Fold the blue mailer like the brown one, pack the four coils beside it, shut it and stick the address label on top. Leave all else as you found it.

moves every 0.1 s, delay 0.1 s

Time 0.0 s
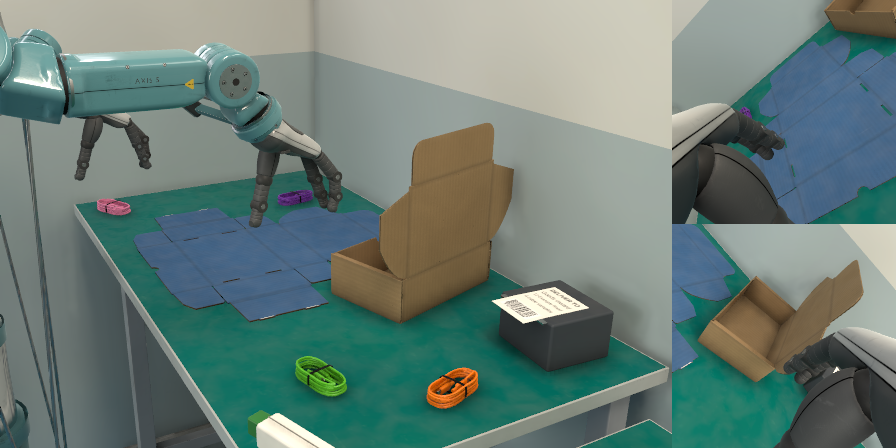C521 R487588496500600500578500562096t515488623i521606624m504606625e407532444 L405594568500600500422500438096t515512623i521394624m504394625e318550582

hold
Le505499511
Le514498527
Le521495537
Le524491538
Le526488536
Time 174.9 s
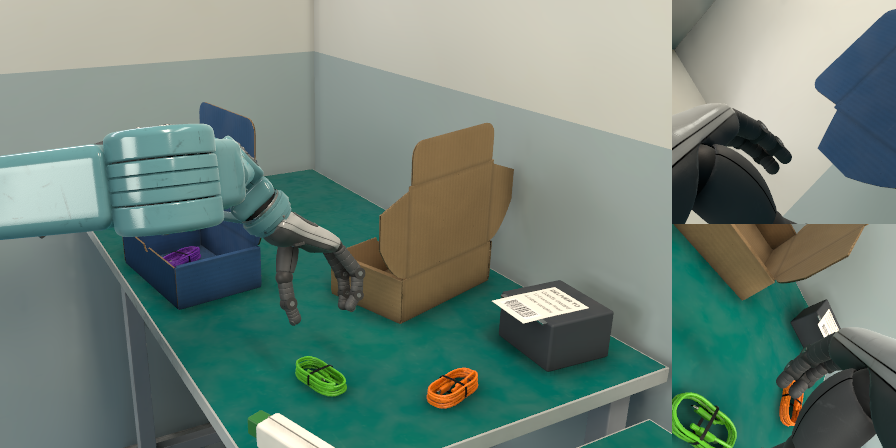C521 R496615477516596475585500553061t515509624i521585625m504586625e466549405 L399609606583529548469595495063t515492624i521415625m504415625e311636528

L500492510500497497500e499500508
L500487517499494495500e501499513
L500484525499492493500e502499518
L498481532498490492500e503498523
L497481539495488492500e504496528
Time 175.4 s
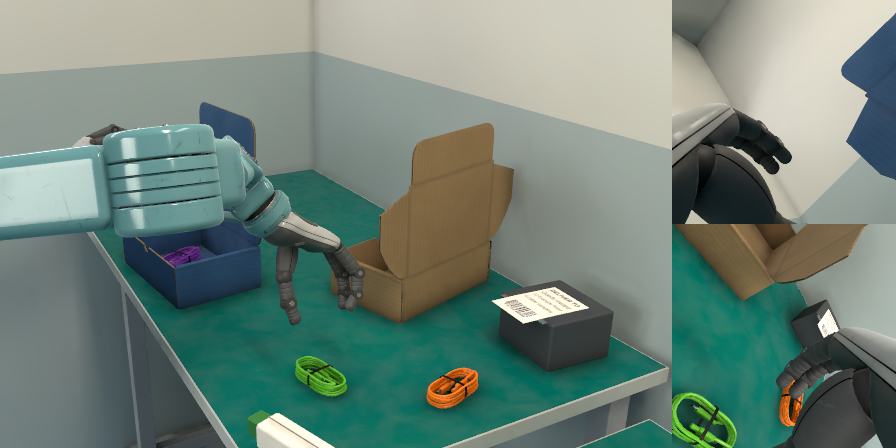C521 R496616477516596475585500553061t515509624i521585625m504586625e466549405 L398602617580522556480597490063t515492624i521415625m504415625e311635536

L497483545493487493500e505494531
L496488549490485495500
L496493552487485499500e506489537
L497499553484485502500e504485540
L498507550480486507500e504482540
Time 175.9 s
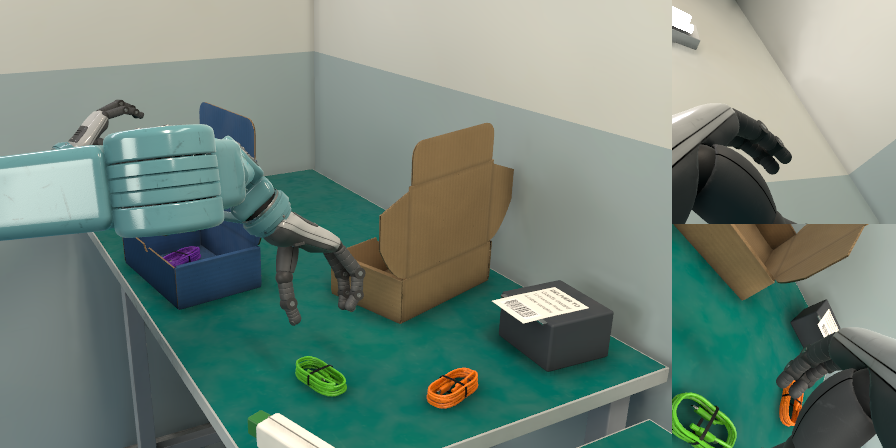C521 R496616477516596475585500553061t515509624i521585625m504586625e466549405 L396597643565531570491594467063t515492624i521415625m504415625e314630555

L497513545478488511500e504479539
L497518538477492515500e503476538
L496521529476495518500e502474536
L495521519475498521500e502472534
L492519509475502522500e500470531
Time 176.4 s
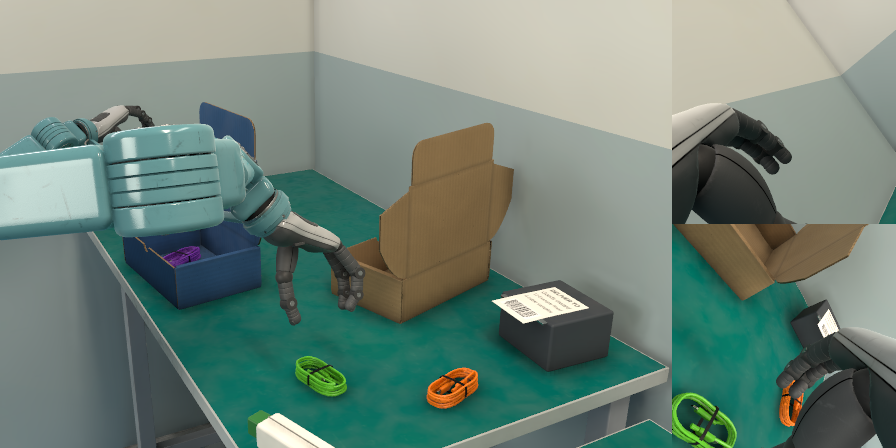C521 R496615477516596475585500553061t515509624i521585625m504586625e466549405 L393608661540573555474567430063t515492624i521415625m504415625e315617575

L489516501476505522500e498470528
L486512494478508521500e498471524
L485507489480509519500e497473520
L484503485482510517500e497475517
L484500484484510514500
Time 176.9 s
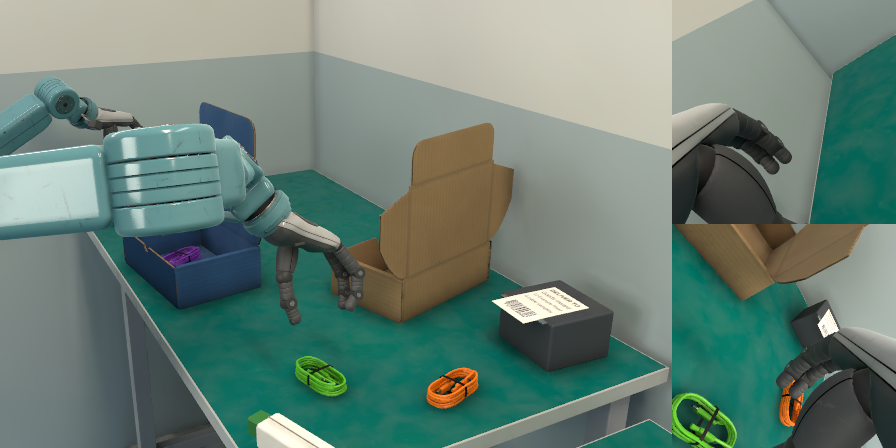C521 R496616477516596475585500553061t515509624i521585625m504586625e466549405 L385615656513598518447522418063t515492624i521415625m504415625e314603586

L486497486486509511500
L488496488490508508500
L491497491493506506500
L495499495496503503500
hold
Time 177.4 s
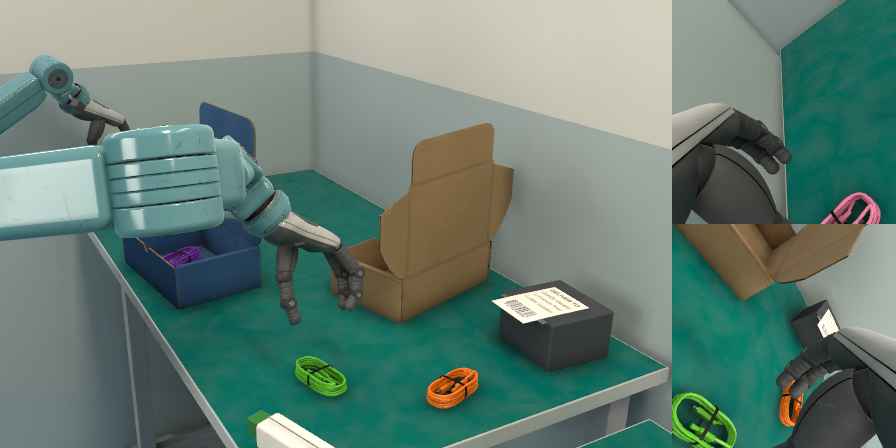C521 R496615477516596475585500553061t515509624i521585625m504586625e466549405 L379613650500600500435500424063t515492624i521415625m504415625e313596590

hold
R500502500
R500515500500496500500
R500528499500492500500
R499535498500491501500e501514496
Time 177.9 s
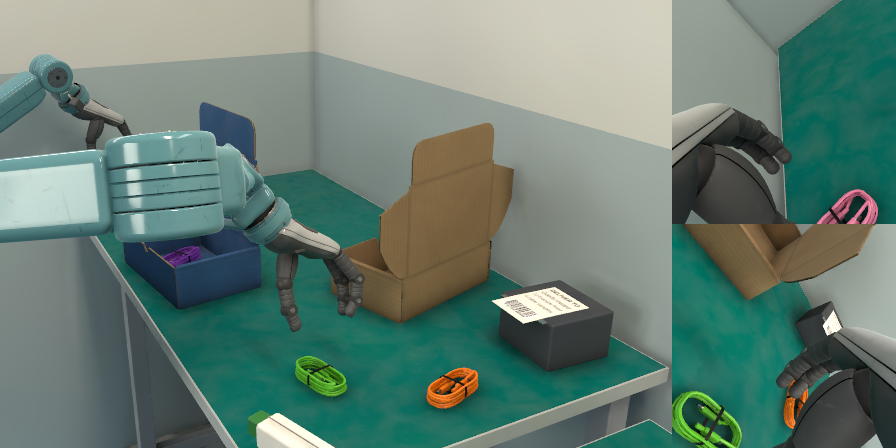C521 R496621477517596476582500557062t515509624i521585625m504586625e466553405 L379614650500600500435500424063t515492624i521415625m504415625e313596590

R499535499500491501500e501514498
R499535499500494500500e502516502
R500534499e502517504 L500500500
R500526500e502513506
R500515500
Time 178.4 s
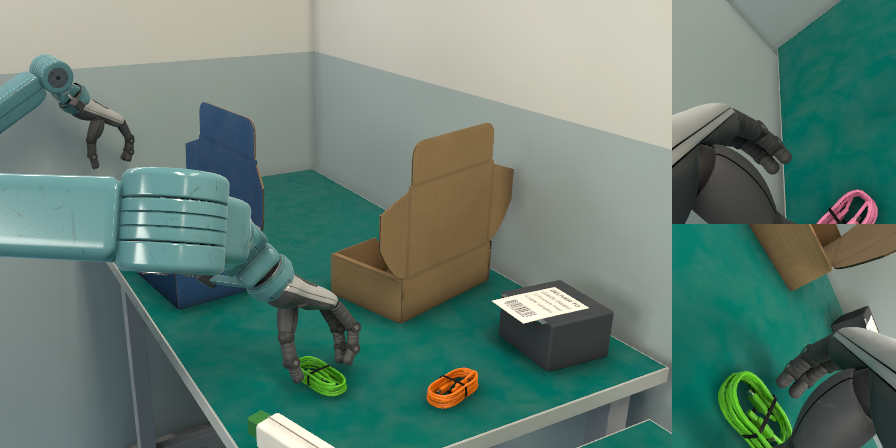C521 R496638477518596477577501564062t515509624i521585625m504586625e467559405 L379613650500600500435500424063t515492624i521415625m504415625e313596590

R500507500
R500502500
Ri500501500
hold
R500501500t500504500i500497500m500497500
Rt500506500i500494500m500495500
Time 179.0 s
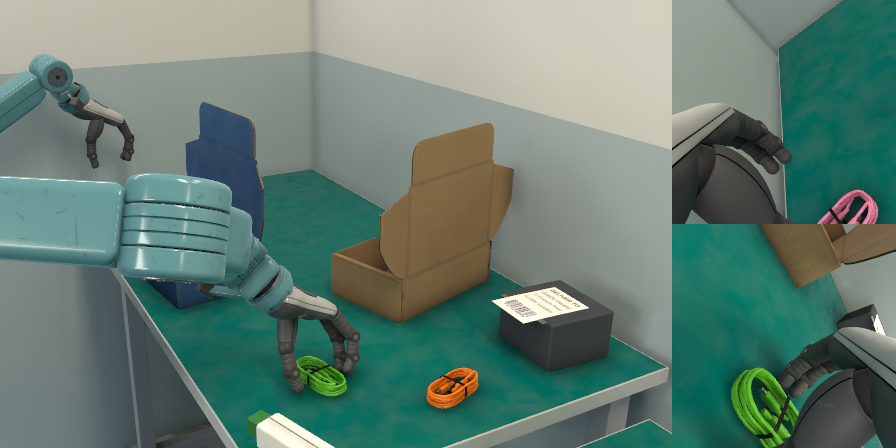C521 R496640477519596478577500564061t515508624i521584625m504586625e467561406 L379613650500600500435501424063t515492624i521415625m504415625e313596590

hold
Rt500505500i500494500m500495500
Rt500504500i501495500m500496500
Rt500504500i501495500m500495500
Rt500504500m500496500
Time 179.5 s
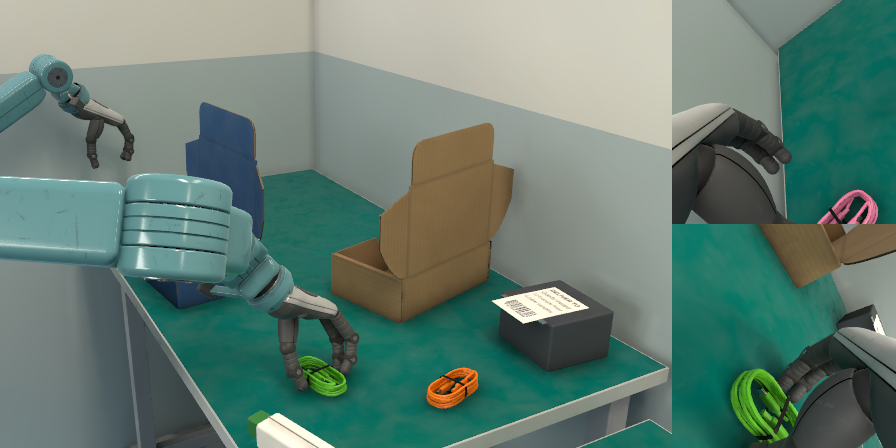C521 R496640477519596478577500564049t515515624i521580625m504579625e467561406 L379613650500600500435501424063t515492624i521415625m504415625e313596590

Rt500504500i500495500m500496500
Rm500496500
Rt500503500i500496500m500496500
Rt500504500i500496500m500496500
Rt500499500i500496500m500501500
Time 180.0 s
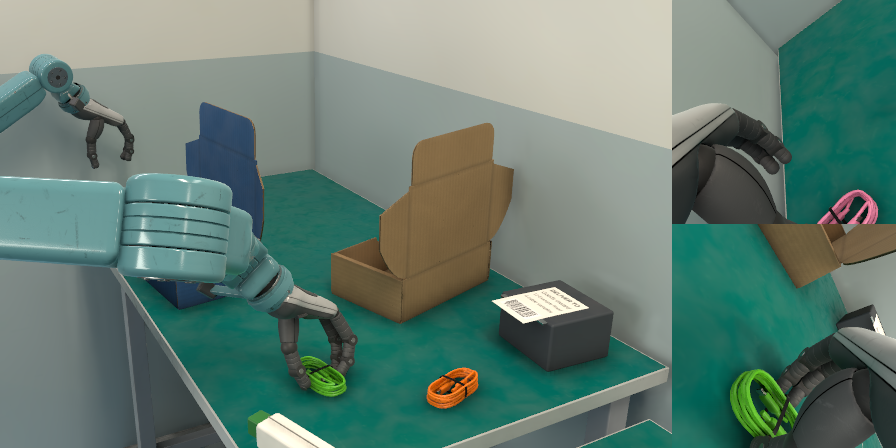C521 R496640477519596478577500564040t515520624i521576625m504573625e467561406 L379613650500600500435501424063t515492624i521415625m504415625e313596590

Ri500496500
Ri500495500
hold
Ri500495500
Ri500495500
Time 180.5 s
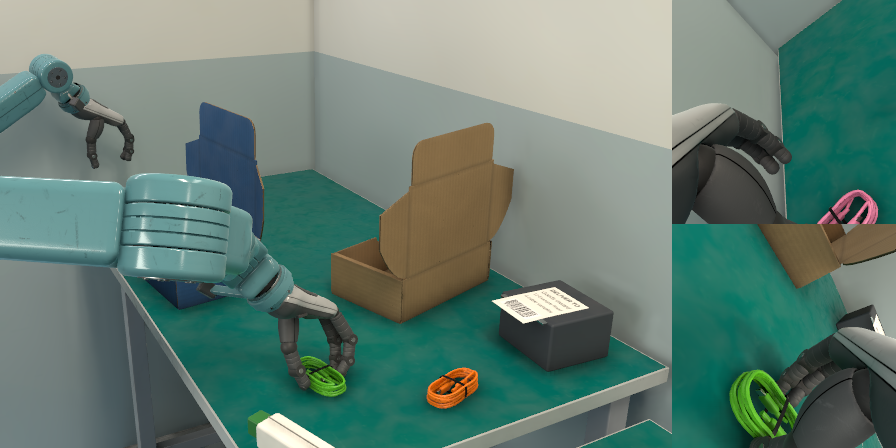C521 R496640477519596478577500564039t515519624i521573625m504574625e467561406 L379613650500600500435501424063t515492624i521415625m504415625e313596590

Ri500494500
Rt501507499i500495499m500498500
Rt501515497i500491497m500496499
Rt502521495i500488496m500494498
Ri500487497
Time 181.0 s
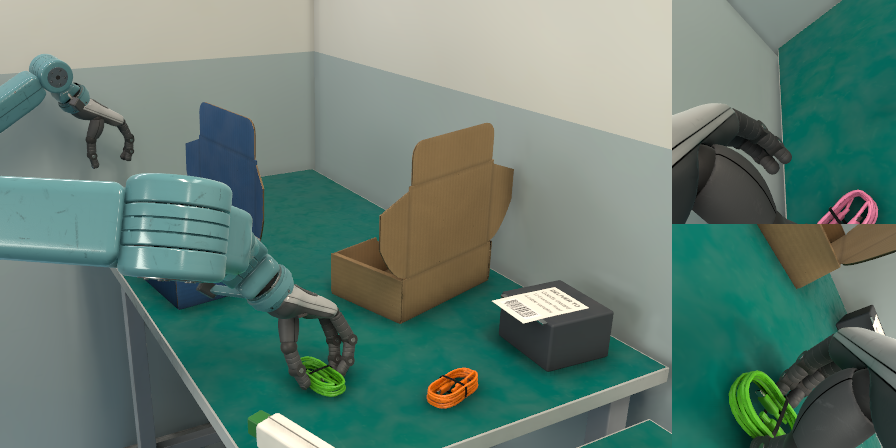C521 R496640477519596478577500564035t515521624i521571625m504572625e467561406 L379613650500600500435501424063t515492624i521415625m504415625e313596590

Ri500486497m500494499
Rt501518496
hold
hold
R499501499
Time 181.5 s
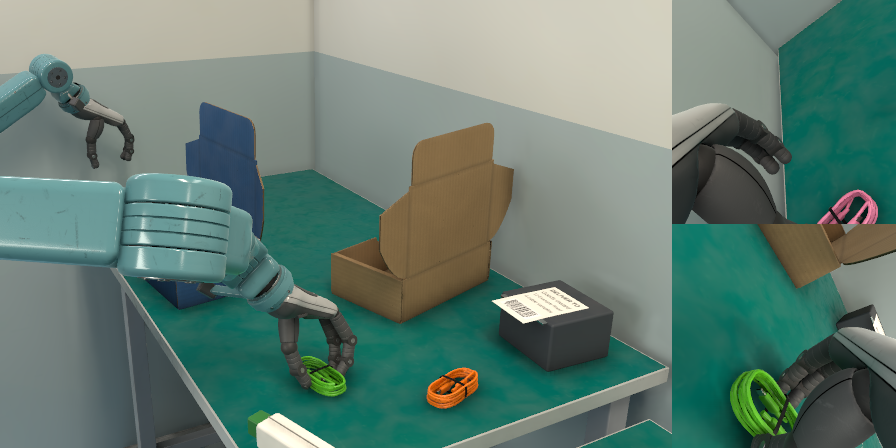C521 R496640477519596478577500564035t515522624i521571625m504572625e467561406 L379613650500600500435501424063t515492624i521415625m504415625e313596590

R499495499
R500485499
R500466501t501515497i499488497m500496499
R497454503t501512498i499490498m500497499e496475492
R488453512500498500500
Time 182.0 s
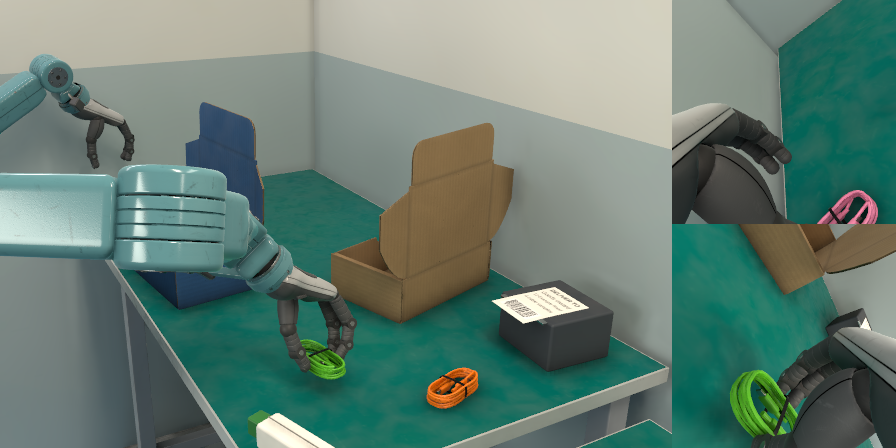C521 R496628477519596478577500564035t515521624i521571625m504572625e466555404 L379613650500600500435501424063t515492624i521415625m504415625e313596590

R478460522500496500500t501513498
R471470531500494500500
R467478535500493500500e502484531
R464483536500493500500
R464483537500493500500
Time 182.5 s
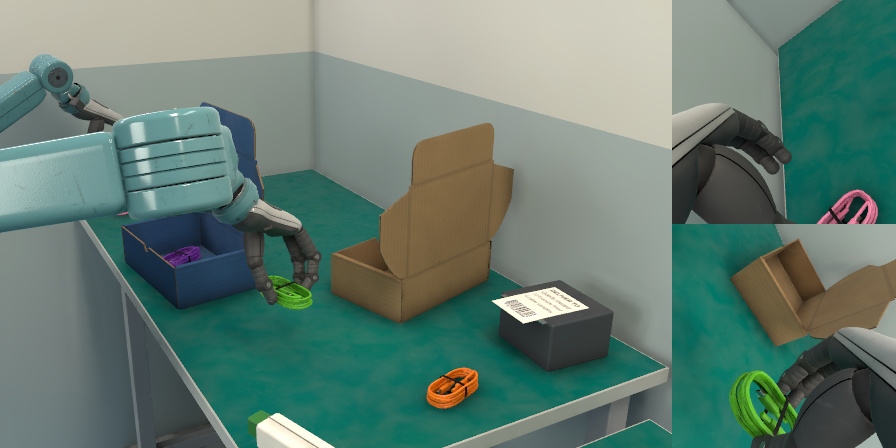C521 R481612493521596480570500572035t515521624i520570625m504572625e467546415 L379614650500600500435500424063t515492624i521415625m504415625e313596590

R464484538500493500500
R464486539500493500500e496488540
R466490541500493501500e493491544
R469494544500493501500e492495543
R473500546500493500500e490499544
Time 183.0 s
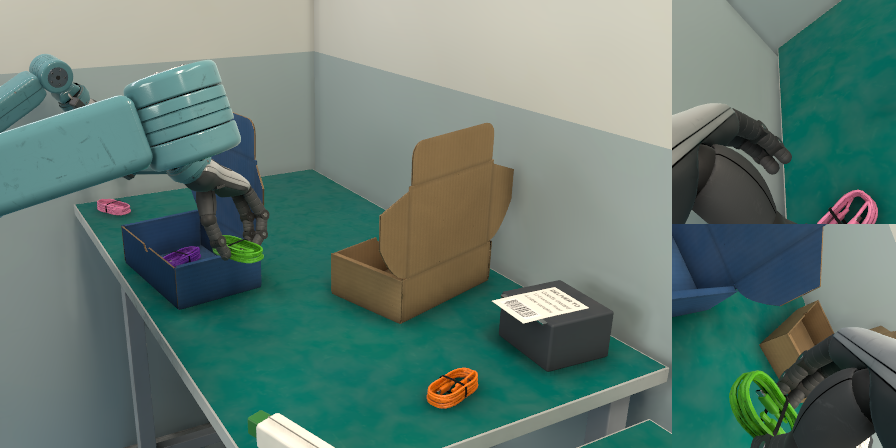C521 R462606514523596482560500580035t515521624i520570625m504572625e464541437 L379613650500600500435501424063t515492624i521415625m504415625e313596590

R476505547501493500500e488504544
R479508549501493500500t501514497e487509542
R480510549500493500500t502516496i500489497m500496498e484511542
R480511549500493500500t502518496i500487497m500495499e481512541
R481511550501493500500t502519496e479516540
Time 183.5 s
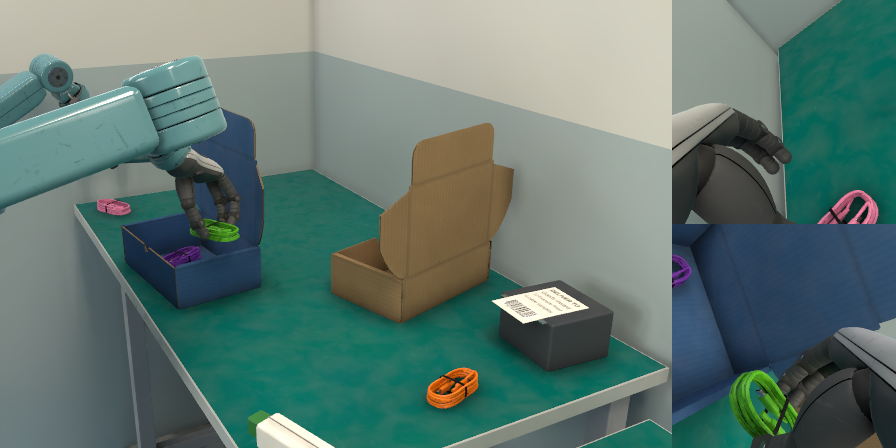C521 R451610540525596485549501587035t515521624i521570625m504572625e456545461 L379613650500600500435501424063t515492624i521415625m504415625e313596590

R482510550501492500500m500495499e480527536
R483510546501493500500e481534531
R489506528501496500500e487525520
R497502510
Rt501516496i500488497
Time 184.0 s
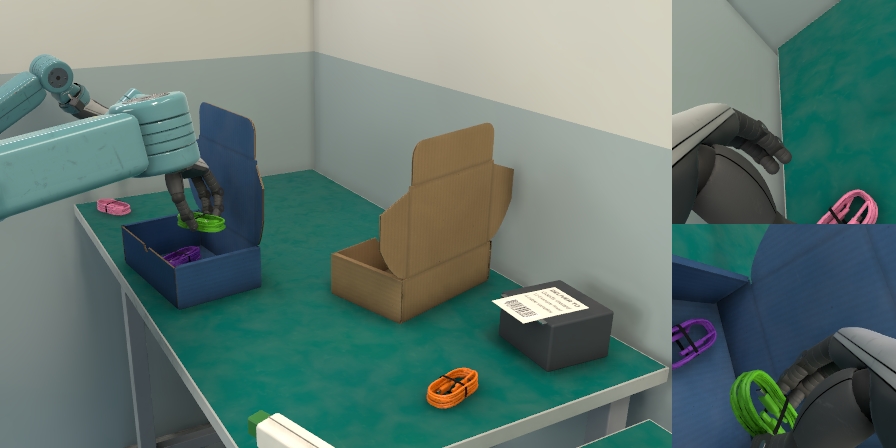C521 R443614559526596488541501591034t515522624i521571625m504572625e447557474 L379613650500600500435500424063t515492624i521415625m504415625e313596590

Rt501512498i500490498m500497499
hold
hold
R500515499t501513497e501517500
R500530499e502533499
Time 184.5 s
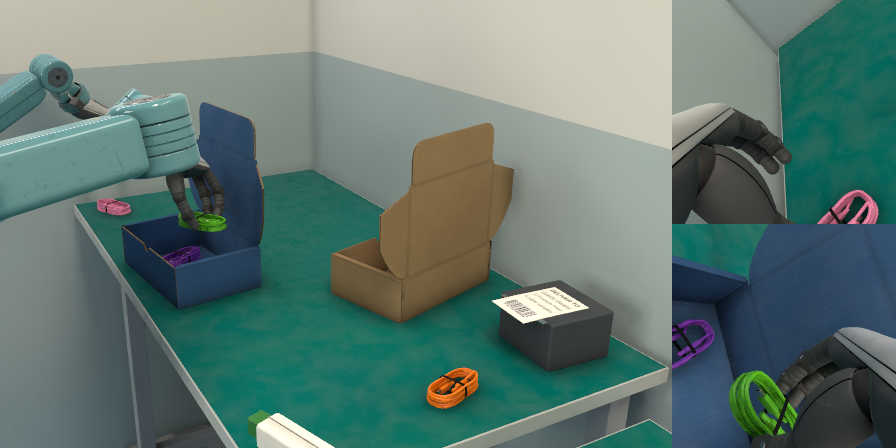C521 R444616558526596488541500591035t515521624i521570625m504572625e448559474 L379613650501600500435501424063t515492624i521415625m504415625e313596590

R501537499t502515497e500541499
R501535499t501513498e498541498
R500534499e495540497
R500534500e494533498
R500526500e494522499
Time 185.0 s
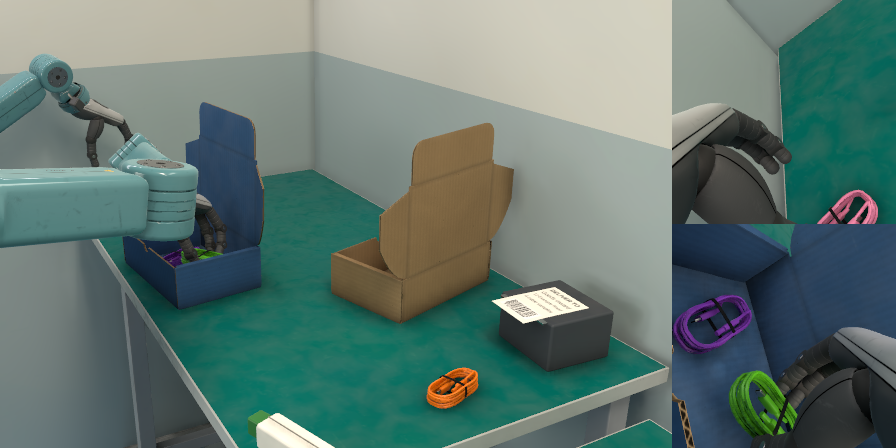C521 R444633558526596488541500591035t515521624i521570626m504572625e447576473 L379613650500600500435501424063t515492624i521415625m504415625e313596590

R499516500e496514499
R500507500e498507499
hold
R500500500
hold
Rt501510498i499493498 L500503500
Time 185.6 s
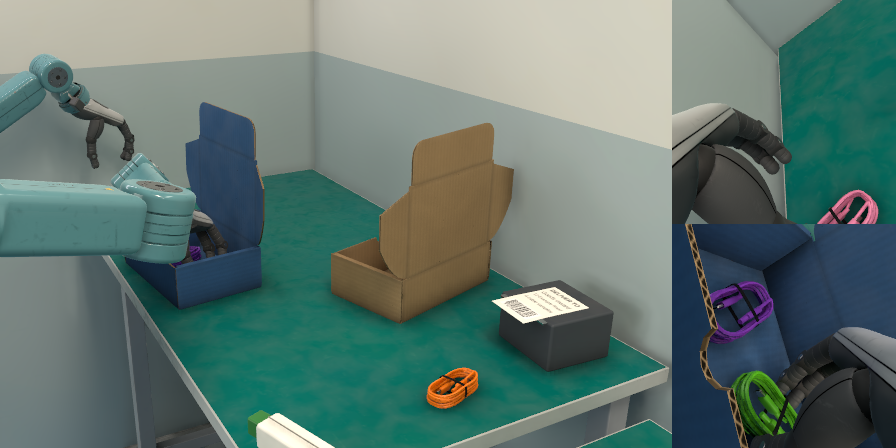C521 R444639558526596488541500591035t515521624i521570626m504572625e445583472 L379613650500600500435501424063t515492624i521415625m504415625e313596590

Rt500503500i500498500m500499500 L499517501500496501500
Rt500499500i500501500m500501500 L498532502500493501500
Rt500499500i500501500m500502500 L497540502500491500500
R500498500t500499500i500502500m500502500 L497541501500491500500
R500490500t500498500i500503500m500503500 L498539501
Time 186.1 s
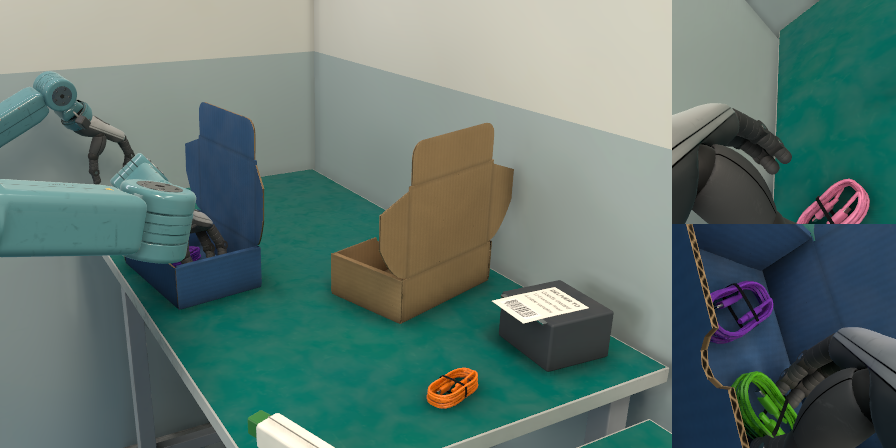C521 R444639558526596488541500591038t515519625i521572626m504573625e445583472 L378624651500600500442500419063t515492624i521415625m504415625e312601587

R500479500t500495500i500507500m500506500 L500535500500498500500
R500465500t500490500i500511500m500511500 L500526500
R500454499500501500500i500510500 L500516500
R501453490501504500500 L499507500
R501460480502507500500e514480489
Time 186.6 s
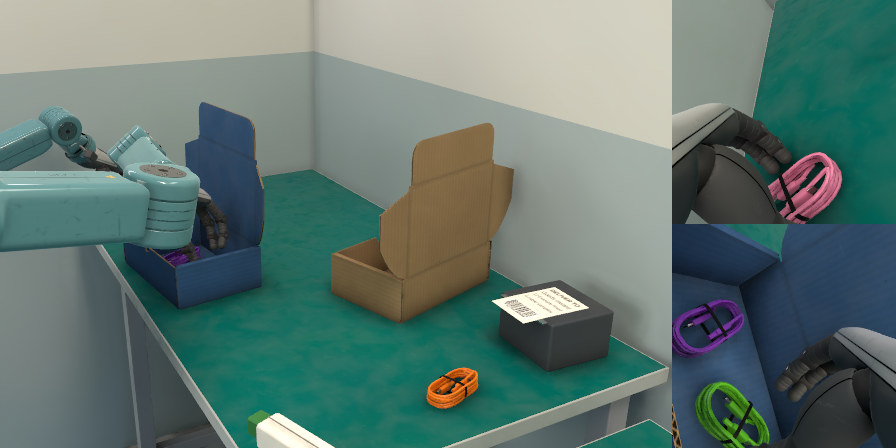C521 R444623557526596488542500591059t515510625i521584626m504584625e449575472 L377641651500600500446500416063t515492624i521415625m504415625e312607583

R502475467504512501500e519490480
R503489457506516502500e520501473
R507499453506517502500e520506469
R511501455506518501500
R518502459506518502500
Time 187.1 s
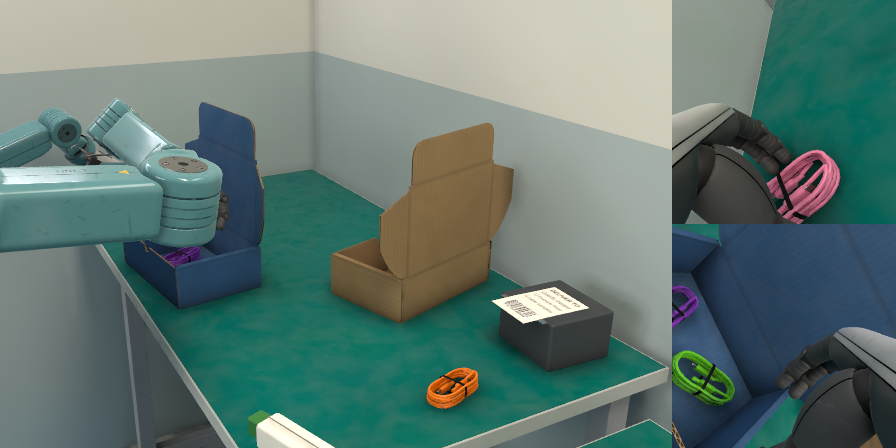C521 R446613538521597492563492577061t515509625i521585626m504585625e459574458 L377641651500600500446500416063t515492624i521414625m504414625e312607583

R525502463506518502500 Li500501500m500500501
R532502467506518502500
R536501471506518502500
R540501473506518502500e509502469
R542501473506518501500e507501471
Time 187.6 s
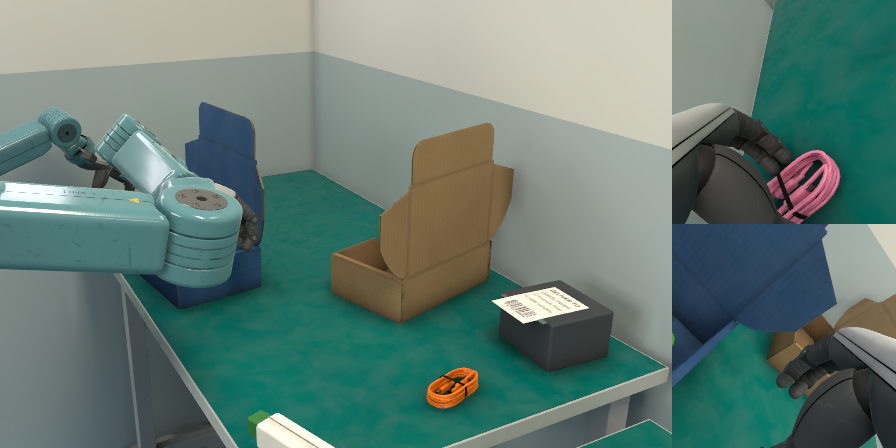C521 R461614520516599498585487551061t515509625i521585626m504585625e465578441 L377640651500600500446500416062t515492624i521415625m504415625e312607582

R542501473506518501500e506502471
R542501474506518502500e504502472
R542501474506518502500e503502473
R541501473506517501500e502502475
R541502473506517501500e501502477
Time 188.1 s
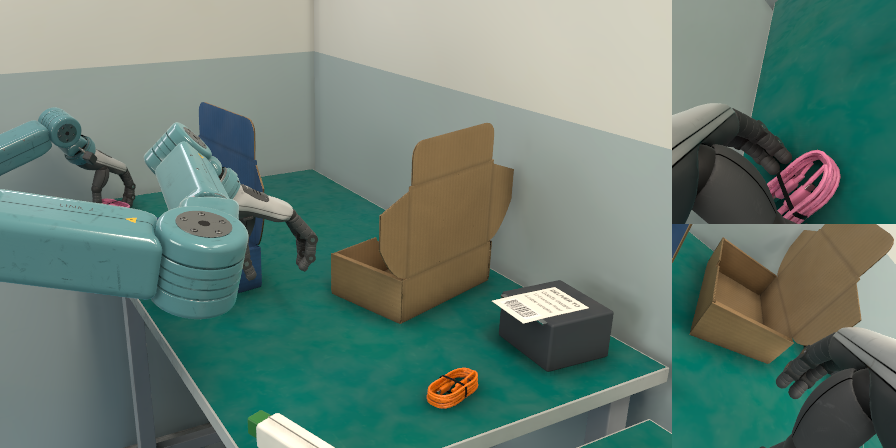C521 R484614506513599505597486519061t515509625i521585626m504585625e467579426 L377640651500600500446500416062t515492624i521415625m504415625e312607583

R542500474507518501500e500500479 Lm499500500
R542500474507518501500
R541501473506517501500
R541501474506517501500
R541500474506518501500
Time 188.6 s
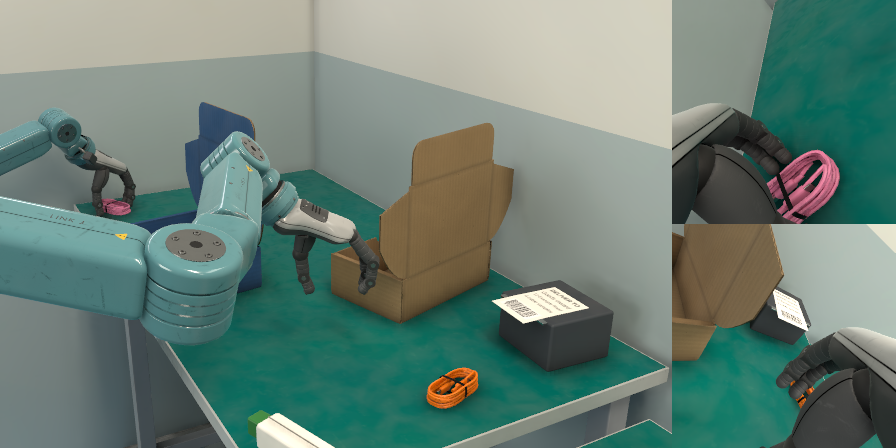C521 R504615493513598512599488489061t515509625i521585626m504585625e467579418 L377640651500600500446500416062t515492624i521415625m504415625e312607582

R541501474507518501500
R541501473507518501500e500496494
R541501473506517501500 L500501500
R541500474506517501500
R541501474507517502500 Lm501500500
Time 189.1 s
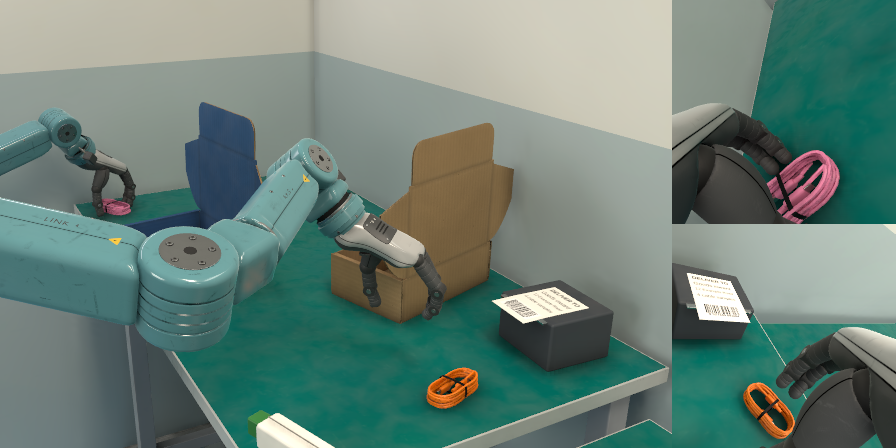C521 R528615478515597519589495454061t515509625i521585626m504585625e467579415 L377640651500600500446500416062t515492624i521415625m504415625e312607582

R538501476506516501500
R524501485503511500500 Lm501500501
hold
hold
hold
